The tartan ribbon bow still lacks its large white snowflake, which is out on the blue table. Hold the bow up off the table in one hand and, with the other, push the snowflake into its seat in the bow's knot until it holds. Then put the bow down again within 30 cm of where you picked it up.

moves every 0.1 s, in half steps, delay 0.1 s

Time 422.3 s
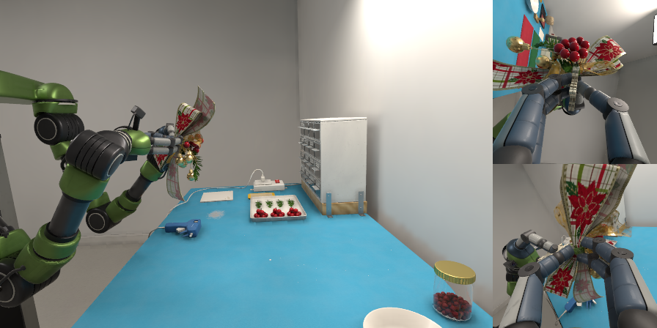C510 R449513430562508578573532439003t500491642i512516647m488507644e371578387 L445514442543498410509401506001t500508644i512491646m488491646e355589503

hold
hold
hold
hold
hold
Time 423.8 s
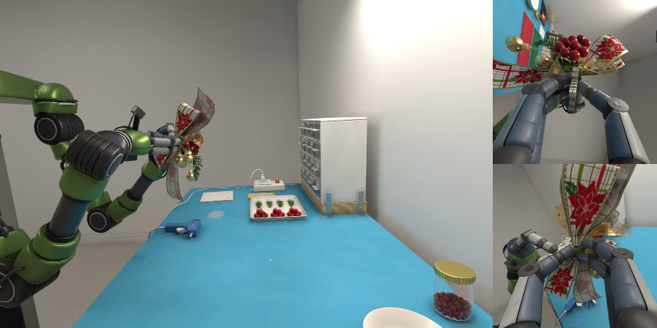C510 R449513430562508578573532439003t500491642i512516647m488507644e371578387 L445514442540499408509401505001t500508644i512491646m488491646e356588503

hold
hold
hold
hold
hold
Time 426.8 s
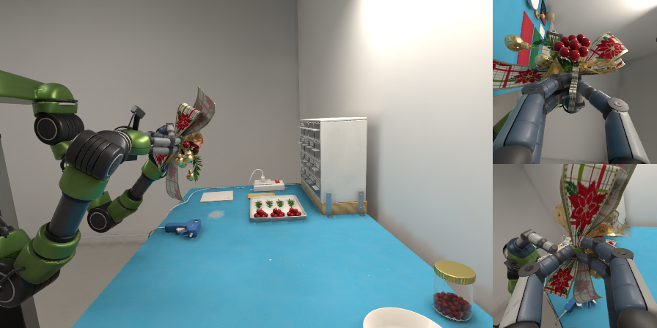C510 R449513430562508578573532439003t500491642i512516647m488507644e371578387 L445514442540499408509401505001t500508644i512491646m488491646e356588503

hold
hold
hold
hold
hold
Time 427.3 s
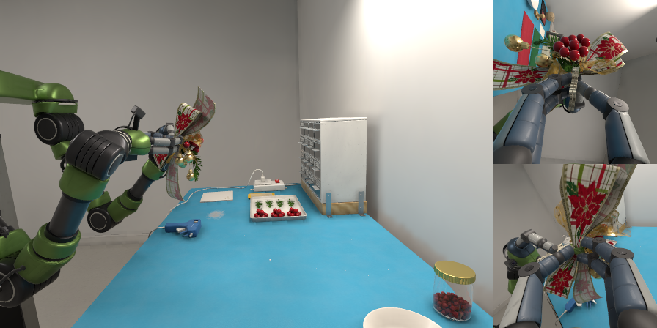C510 R449513430562508578573532439003t500491642i512516647m488507644e371578387 L445514442540499408509401505001t500508644i512491646m488491646e356588503

hold
hold
hold
hold
hold
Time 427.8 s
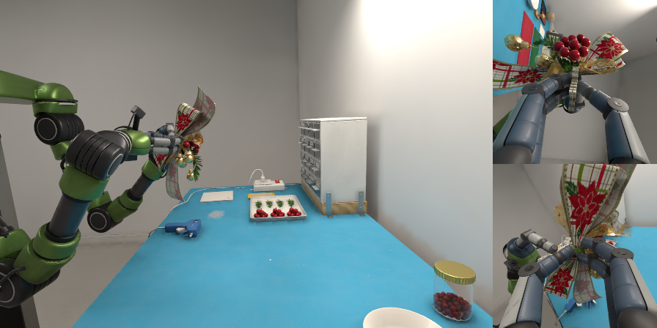C510 R449513430562508578573532439003t500491642i512516647m488507644e371578387 L445514442540499408509401505001t500508644i512491646m488491646e356588503

hold
hold
hold
hold
hold
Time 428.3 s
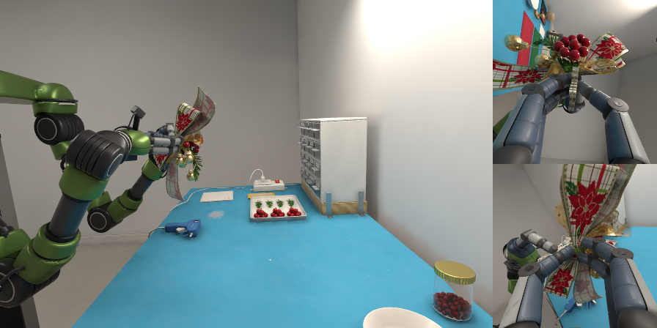C510 R449513430562508578573532439003t500491642i512516647m488507644e371578387 L445514442540499408509401505001t500508644i512491646m488491646e356588503

hold
hold
hold
hold
hold
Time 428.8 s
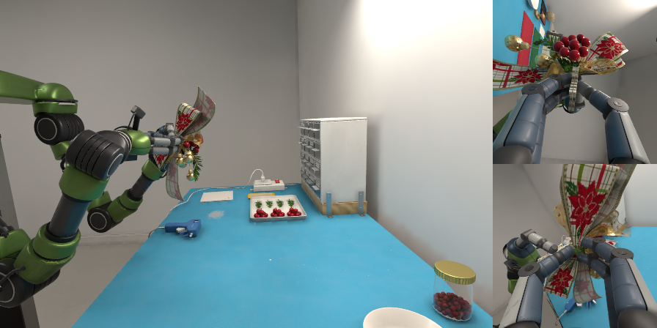C510 R449513430562508578573532439003t500491642i512516647m488507644e371578387 L445514442540499408509401505001t500508644i512491646m488491646e356588503

hold
hold
hold
L497498499502500499500
L496498497504498498500
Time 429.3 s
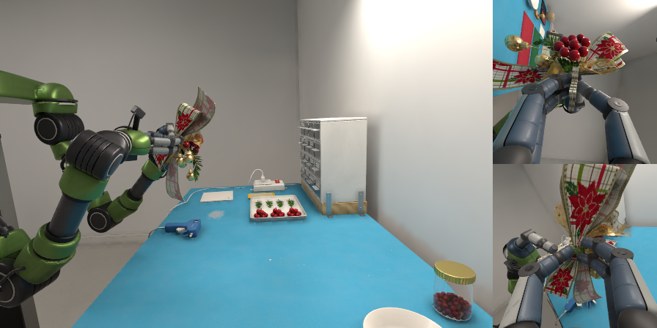C510 R449513430562508578573532439003t500491642i512516647m488507644e371578387 L445514442540499408509401505001t500508644i512491646m488491646e356588503

L495498496
L495498496504498498500
L495498496
hold
hold
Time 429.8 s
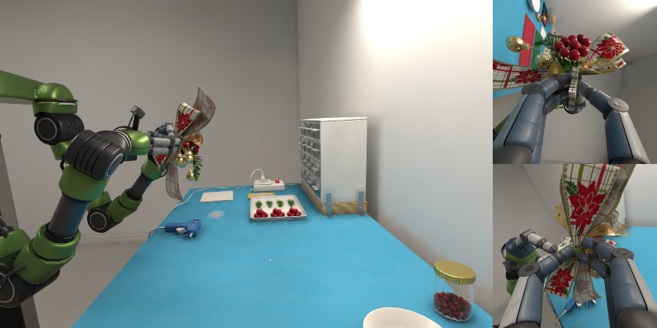C510 R449513429562508578573532439003t500491642i512516647m488507644e371578387 L444514441541500409508400503001t500508644i512491646m488491646e356588502

hold
hold
hold
hold
hold
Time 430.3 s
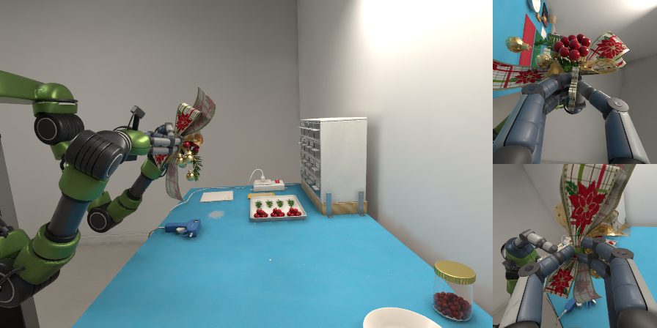C510 R449513429562508578573532439003t500491642i512516647m488507644e371578387 L444514441541501409508400503001t500508644i512491646m488491646e356588502

hold
hold
hold
hold
hold
